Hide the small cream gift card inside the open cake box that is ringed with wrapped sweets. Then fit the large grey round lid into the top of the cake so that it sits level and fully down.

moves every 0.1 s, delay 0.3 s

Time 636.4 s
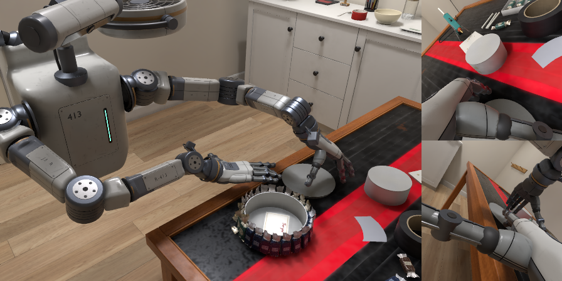C532 R527671452536593511589463528096t622502532i527646594m504638615r483641601l462624584e435631398 L581660454495599491400495492096t592524585i521394624m504363616r487393622l472396602e517620511

R504507501 L497505503
R502506501 L499504502
R501504500 L499503500
R500503500 L500503500
R500502500 L500503500
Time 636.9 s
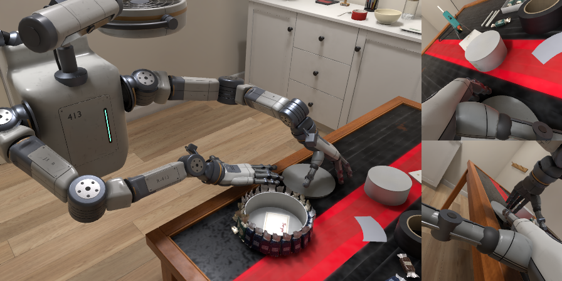C532 R528673452535593511589463528096t622502532i527646594m504638615r482644598l462624584e435632400 L580661455496599491400495492096t592524585i521394624m504363616r487393622l472396602e517620512

R500502500
hold
R501501500
hold
hold
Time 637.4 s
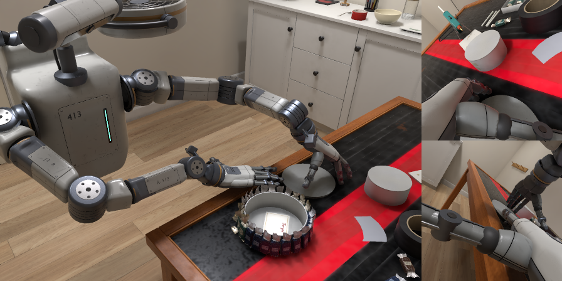C532 R528675452536593511589463528096t622502532i527646594m504638615r482644598l462624584e435632400 L580662455496599491400496492096t592524585i521394624m504363616r487393621l472396602e516620512

R500500500
R500501500
R500502500
R500503500 L500503500
hold
Rm500499501
R500501500500500500500m501498502
Rm501497503
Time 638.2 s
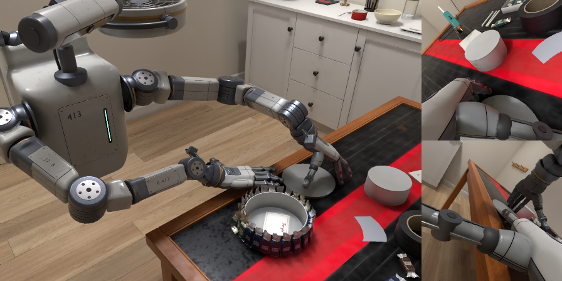C532 R529675452536593511589463528096t622502532i527646594m504638614r482644598l462624584e435633400 L580662455496600491400496492096t592524585i521394624m504363616r488393621l472396602e516620512

R501501500m501496504
Rm501495504
Rm500495503 L499503500
R502502500m500497501 L497503500
R505502500m499499499 L496502500
R506502500 L495502500
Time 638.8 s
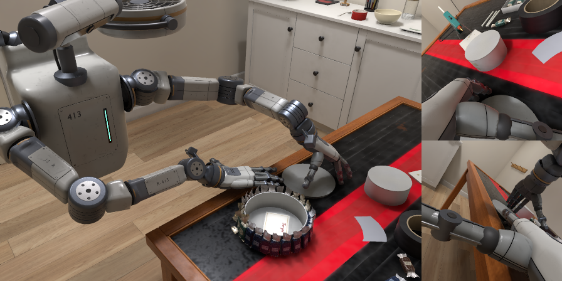C532 R529675452537592511588462528096t622502532i527646594m505638616r482644598l462624584e435633400 L580662455497600491400496492096t592524585i521394624m504363616r488393621l472396602e516620512

R505502501m498500499 L495502500
R503501500m498500500 L496502500
R502501500m499500502
R502501500m499496504
Rm500496505
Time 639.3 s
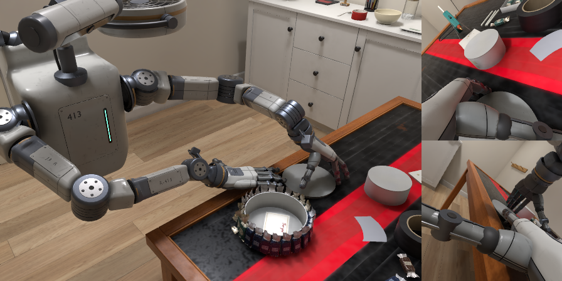C532 R531676453536592511588462528096t622502532i527646594m504638614r482644598l462624584e436633402 L578662455496600491400496492096t592524585i521394624m504363616r488390621l472396602e516620513

Li500502501
Rm501497502
Rm501500499 Lr500502501
R500502500m501504495 L499502500
Rm500504495 L498502500
R501500501m500504496
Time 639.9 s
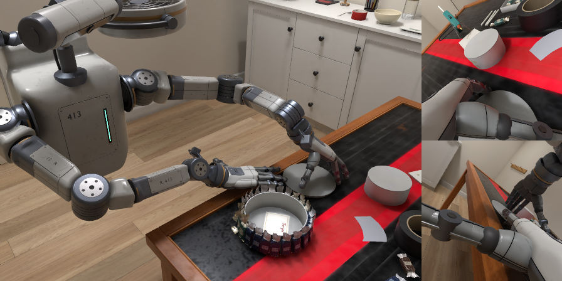C532 R531675453537592511588461528096t622502532i527646594m504637617r482644598l462624584e436633402 L577662455496600491400496492096t592524585i521393624m504363616r488390621l472396602e516620514

Rm499502498 L498501500
R501499500m497500501
Rm496498503
Rm495495505
hold
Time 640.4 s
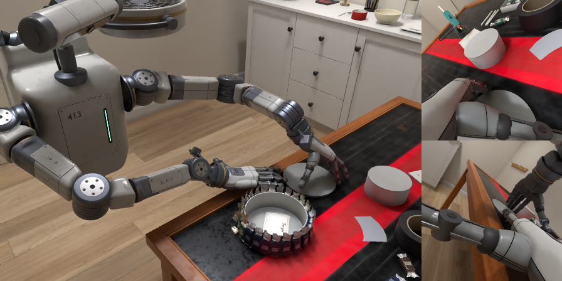C532 R531676453536593511588462528096t622502532i527646594m506640613r482644598l462624584e437632402 L577662455496600491400496492096t592524585i522391623m504363616r488390621l472396602e516620514

L499501499500499502500
R501501499500501499500m498499501 L500498499500499505500r499502500
R502501498500501497500m499500499 L501495499499500508500i500504502
R502499498501501497500m500503497 L502492500499500509500r499501500
R502497499501500497500m501504495 L501489499499500508500i499503501r500502501
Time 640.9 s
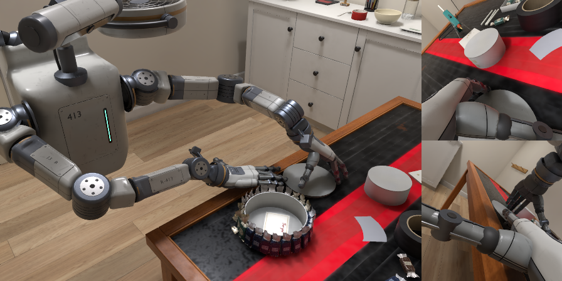C532 R531675453537592511588462528096t622502532i527646594m503637617r482644598l462624584e437632402 L577662455496599491400495492096t592524585i522391623m504363616r488390621l472396602e516620514

R501493500500500498500m502506494 L500487499499500505500
R501489500m502508493 L500486499500501503500
R501487500m500507495 L499486499
R501487500m498502500 L499487499500500501500
R500491499m495497504 L499491500i500502501
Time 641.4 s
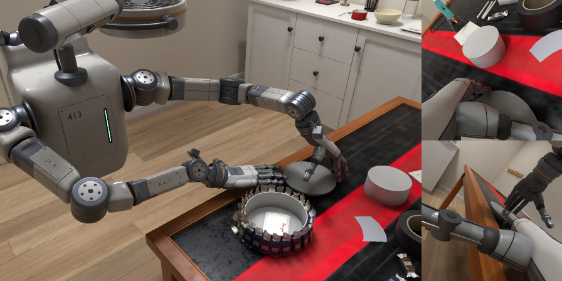C532 R532674453542590511586457528096t622502532i527646594m505636615r482644598l462624584e435635402 L577657455483598489402482491096t592524585i521393624m504363616r487392621l472396602e518619509

Rm492495505
R501499500m492496504
Rm495501500
Rm500508495
Rm506510493 Li500502501
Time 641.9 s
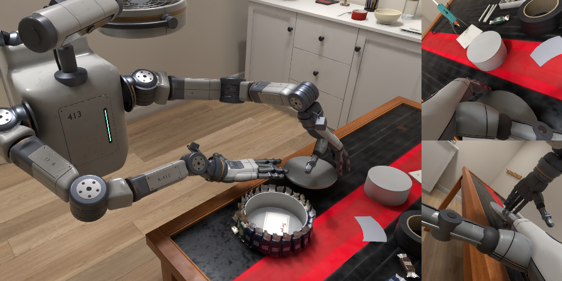C532 R532669452542590511586457528096t622502532i527646594m503634618r482644598l462624584e436632401 L577652455481598490402481492096t592524585i521393624m504363616r487392621l472396602e518618507

Rm510508494
Rm510506494
Rm507505495
Rm499505495 Li499501501r500503501
Rm490504496
